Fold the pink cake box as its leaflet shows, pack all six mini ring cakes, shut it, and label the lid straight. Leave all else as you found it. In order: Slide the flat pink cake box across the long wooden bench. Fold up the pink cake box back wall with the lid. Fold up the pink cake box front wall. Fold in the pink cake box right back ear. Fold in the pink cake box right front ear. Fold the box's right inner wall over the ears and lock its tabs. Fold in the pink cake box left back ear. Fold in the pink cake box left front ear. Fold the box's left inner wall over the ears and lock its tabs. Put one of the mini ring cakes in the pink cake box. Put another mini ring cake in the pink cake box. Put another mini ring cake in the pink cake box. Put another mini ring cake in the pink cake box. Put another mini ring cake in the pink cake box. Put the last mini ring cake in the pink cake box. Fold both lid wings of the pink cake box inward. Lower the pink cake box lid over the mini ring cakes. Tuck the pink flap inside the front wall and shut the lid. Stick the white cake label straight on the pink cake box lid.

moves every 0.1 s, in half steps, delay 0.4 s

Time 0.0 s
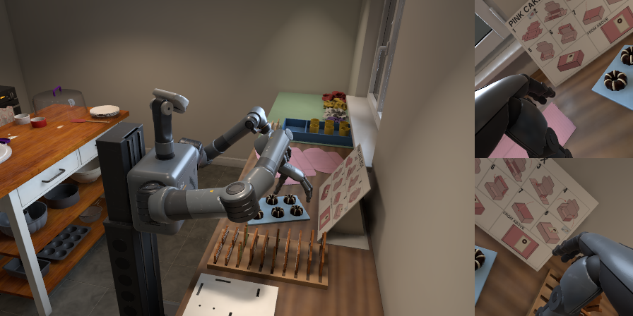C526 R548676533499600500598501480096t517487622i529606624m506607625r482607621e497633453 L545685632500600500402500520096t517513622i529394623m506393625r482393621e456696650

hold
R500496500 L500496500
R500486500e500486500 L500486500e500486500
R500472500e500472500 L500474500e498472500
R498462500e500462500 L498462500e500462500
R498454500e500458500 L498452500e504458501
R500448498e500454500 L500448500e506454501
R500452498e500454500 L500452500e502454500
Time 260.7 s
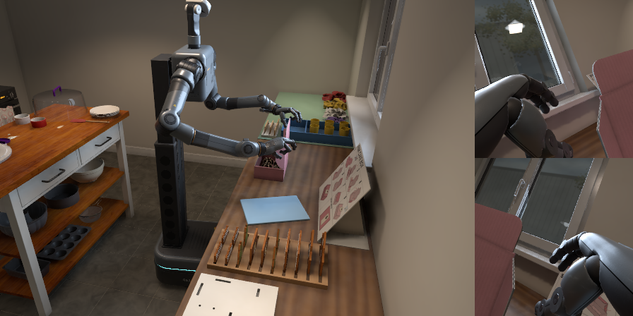C526 R556674625564565541572431499061t517509624i527587625m506585625r487540567e424635605 L579674715538565434436570533060t517492624i527415625m506416625r487460567e465665788

Rt500504500i500499500m500498500
R505500505496494499500t500498500i500499500m500501500 L502502492504506499500t500501500m500499500
R513498515488482499500 L500500473511518494500
R517498526483476504500t500496500i500502500m500503500 L497500456518524494500t500502500i500498500m500498500
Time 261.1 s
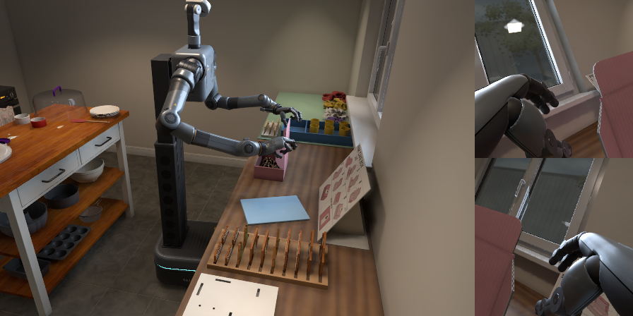C526 R556674625563566541572431499056t517511624i527585624m506583625r487540567e425633604 L579674715537566434436569533057t517490624i527416625m506417625r487459567e466664789

R516498540481478512500 L491500447523522499500
R508500549484488517500 L479500444521512507500
R495498552494504517500 L468498448514498513500
R485498552503516513500t500501500i500499500m500499500 L464498459503484513500t500499500i500501500m500501500e462516449
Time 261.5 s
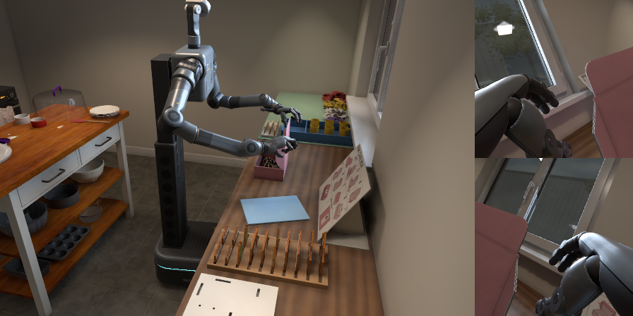C526 R558674629558569543572432512058t517510624i527584625m506584625r487540567e431628599 L579674709532570435442568545059t517491624i527416625m506416625r487460567e472663791

R481500541514524503500t500509500i500495500m500495499r500500499 L465498474490476510500t501492499i500505500m500504499r500500498e445514461
R477506532518524494500t501518498i499491499m500491498r500500497 L467502483481476504500t501483499i499509500m500508499r500500497e438510476
R472512525516516483500t503530495i499485499m500486497 L463510490477484493500t503472496i499514499m500513498e440506501
R467520521512504474500t502498500i500501500m500501501r500500501 L460516495475494482500t502501500i500499500m500500501r500500501e455498535
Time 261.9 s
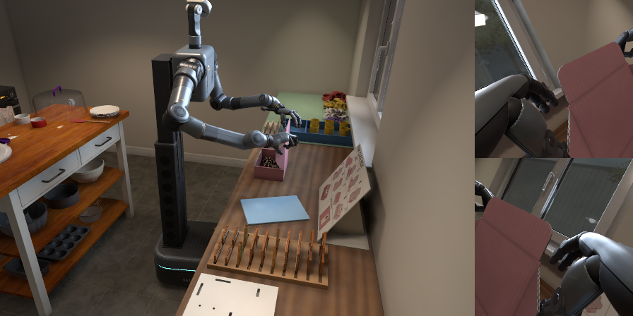C526 R558675640549578539580442515061t517508624i527586625m506585625r487540567e432628599 L574675699525578443437558551061t516492624i527415625m506415625r487460567e471665782

R459528520507494469500t502490501 L454524502476504476500t503509501m500496501
R456534515503488466500t503483502i501508501 L454532506479512475500t503515501
R459540511501482467500t503488500 L459542511483516474500t504511501r500500501
R465540509501478469500t503493500m500500499 L466546515485520474500
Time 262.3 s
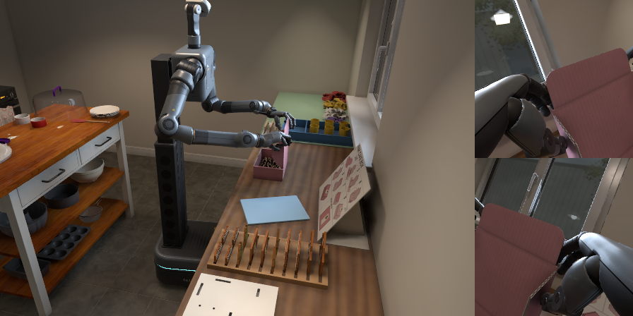C526 R552676645562567541574433499033t515526622i526575624m506574623r487540564e419644615 L566676696535567435435567535035t515476622i526425624m506425623r487460564e459666783

R471540504498476473500 L473546519489522475500t503503500i500501500
R477536501492474480500t500505500m500498500 L481540520498524479500t501495500m500501500
R482526498484472490500t500516499i500495499m500495499r500500498 L486528515510526484500t500485499i500505500m500505499r500500498
R484518497476474499500t501528496i499489499m500489498r500500497 L491520514519526488500t500475497i499510499m500510498r500500497
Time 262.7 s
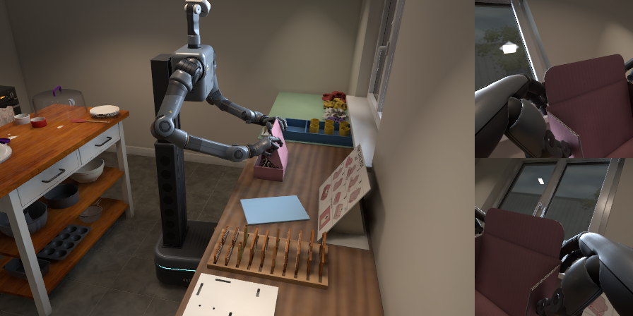C526 R543683648571551549555417506058t517508623i527583625m506582625r487540566e418645617 L556682697539551423454583531057t517492624i527418625m506418625r487460566e471657806

R487514495472476504500t502534493i499484498m500486497 L493518513524526491500t501471494i499514498m500513497
R486514497473480511500t502520496i499489499m500492498r500500497 L492514510528520496500t501483497i499510499m500507499r500500497
R488510499474488517500t501509499i499490499m500493500r500500497 L490512508533512501500t500493499i499509499m500506500r500500497
R485508501475496521500t500499501i500495499m500498500r500500498 L486510507534504505500t500502501i500505500r500500498
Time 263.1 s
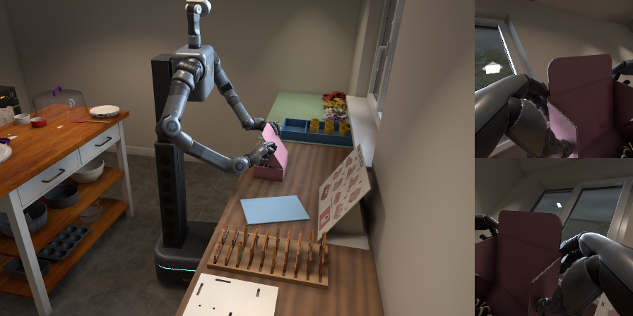C526 R539689648566549557545414522049t517515623i527582625m506578624r487540566e423643613 L553688700532549419470586541049t517485624i527419625m506421624r487460566e484649812

R485508503476504525500t499490503i500500501m500503502r500500501 L486506507533498509500t499509502i500500501m500498501r500500501
R485506503478510526500t499483504i500504501m500508502r500500504 L485506505534492514500t499515503i500496501m500493502r500500504
R487506503478512526500t499479503i501508501m500512502r500500505 L485506501532488513500t499519503i501492501m500489502r500500505
R489506504480512528500t499488502i500503500m500505501 L485506501532488513500t499511502i500496500m500495501
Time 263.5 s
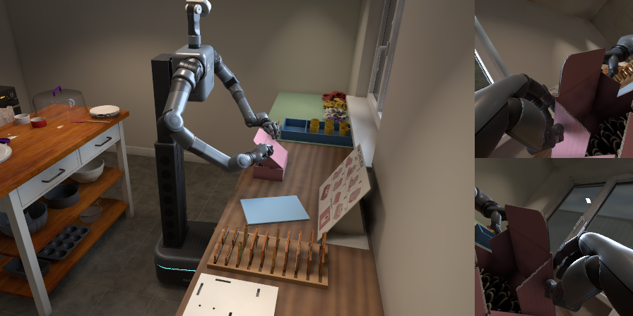C526 R536692647552568551550427547013t518538620i526570624m506566622r487540561e426632603 L550692702522568430478573564017t518464620i526430624m506432623r487459562e492640818

R489508506480512528500t500491501i500505500m500505501 L487508501532488515500t500508501i500495500m500496500
R490514506480512528500t500496500 L489514502532488515500t500503500i500497500m500498500
R490520506480512528500 L490520500532488515500
R492526507481510529500i500501500 L490526500532490515500i500499500
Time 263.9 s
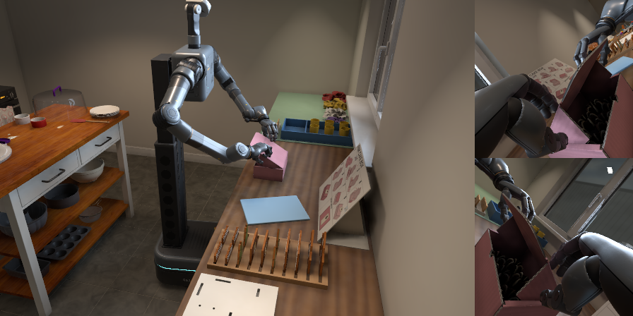C526 R532695647539585534567448552041t517519623i526577625m506576624r487540566e425623598 L547694703519585451466552578042t517482624i526423625m506424625r487460566e485644818

R495534505482508527500 L492534498532492515500
R497522497485514521500t500495500i500504500m500505500 L499516504524492511500t500505500i500497500m500495500
R497488487491524512500t500490500i501510500m500511500 L512470519510496502500t500510500i501491500m500490500
R494460482497530503500t500486500i501515499m500516499 L525434528499502496500t500505500i500497500m500496500
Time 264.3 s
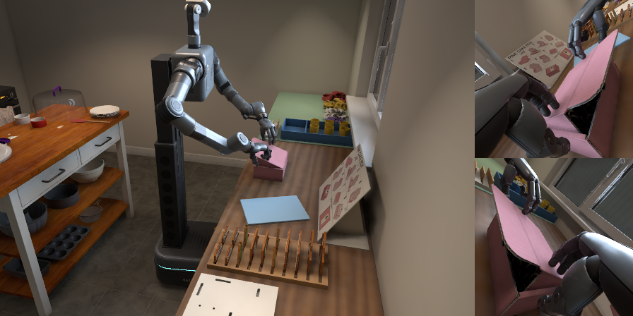C526 R529699648522596518581472552047t517515624i527580625m506578625r487540566e432615594 L544699704511596474454528584047t517484624i527420625m506422625r487460567e482649813

R493450484498532498500i501512499m500512499 L534424524497506495500t500507500i501494500m500494500
R495450485497532497500t500494500i501508499m500505500e469484501 L543436507498514498500t500510500i501491500m500491500
R499450485498532498500i500500501e479482502 L556458486500524498500t500515500i501485500m500485500
R504454491500532500500i500497501e486482499 L566476471502528500500t500517499i502483499m500482500
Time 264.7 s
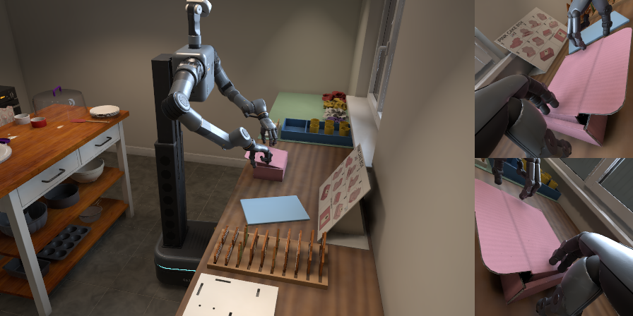C526 R528698646514599509590484540065t517507624i527589625m506588625r487540566e433610592 L547695708508598483450519585061t517491624i527414625m506415625r487460567e486647814

R508458502499532506500e502492498 L565480465504530501500t500513498i501488498m500486500e582454461
R508458518498530510500e521504496 L561482464504532501500
R508462537499528512500i500499500e533522497 L559482466502530502500
R512464548499528514500 L547482471500524502500i500499500
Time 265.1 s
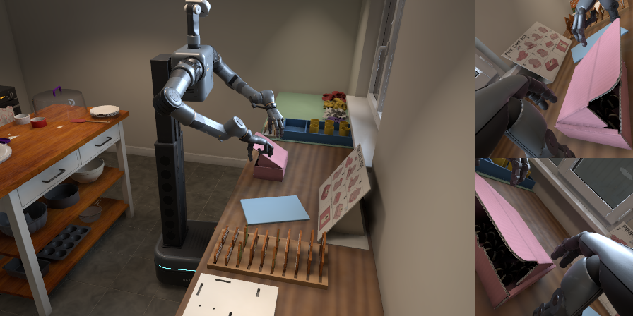C526 R527687643516599504597484516076t517501624i528595625m506593625r487540566e428606592 L558684706507598482464519591089t516506624i528400625m506401625r487460567e502636813

R514468550501528516500 L522490484500512500500
R511474541501522516500
R504486521
L498500502
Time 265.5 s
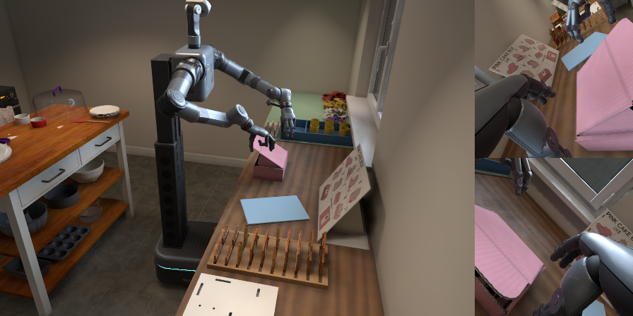C526 R530679649507600500600493494075t517501624i528593625m506593625r487540566e435611592 L571681699502598483485517597096t516513622i529394623m506393625r487460567e516628802

hold
hold
hold
R502500500500502500500
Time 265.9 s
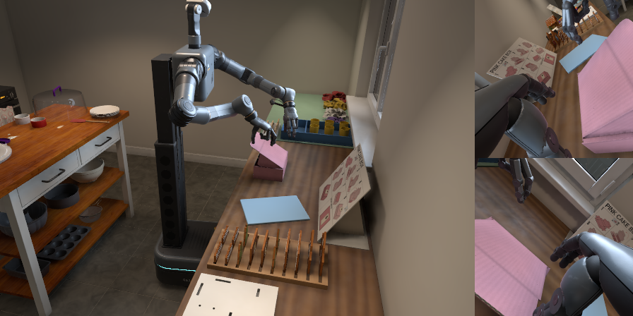C526 R531675655500600500599500485075t517501624i528593625m506593625r487540566e442619594 L571680699502598483486517598096t516513622i529394623m506393625r487460567e517628802

Rt500499500i500502500r500500501
Rt500495500i501506500m500504500r500499512
Rt500490499i501510499m500509500r500510538
Rt500488499i501511499m500513500r498538552
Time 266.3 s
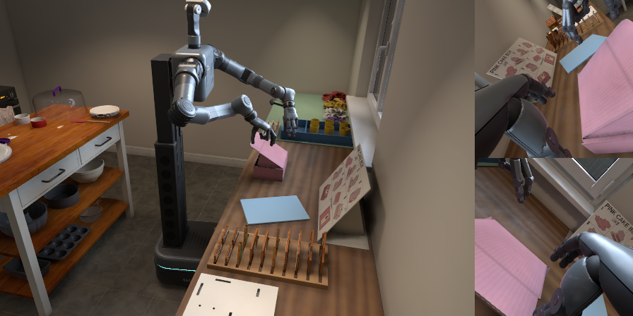C526 R531675655500600500599500484075t517501624i528593625m506593625r487540566e442619594 L571680698503599483486517598096t516513622i529394623m506393625r487460567e517628802

Rt500491499i501508499m500511500r495564541
Rr495558518
Rr497530502
Rr499512498
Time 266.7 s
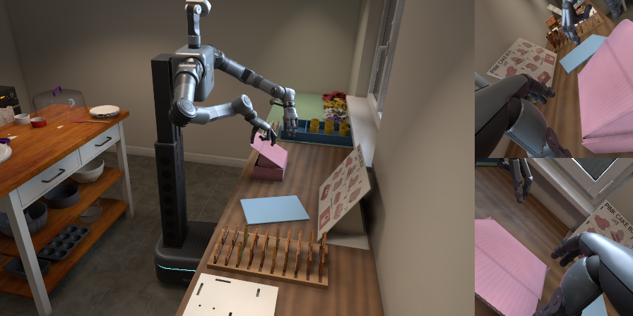C526 R531675655500600500599500484093t516492623i529602624m506601625r487548603e442619594 L571680698503598483486517598096t516513622i529394623m506393625r487460567e517628802

Rr500505499
hold
hold
R505500513t500504502i500495501m500495500r501495500 L508512463504512501500
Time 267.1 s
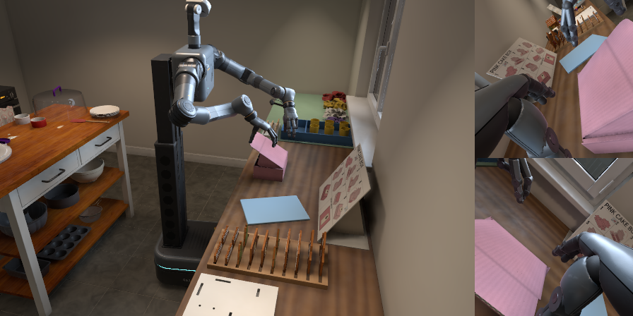C526 R531675655500600500599500484096t516487622i529605624m506607625r482603622e442619594 L571680698503598483486517597096t516513622i529394623m506393625r487460567e517628802

R512500527500502502500 L516526426508524500500
R518500531502504502500r501495500 L517536412512526501500
R518500529502506502500t500506501i500499499m500496500r501495500 L514542415512524501500
R514500530502506502500i500501499m500496500 L505548421513522499500
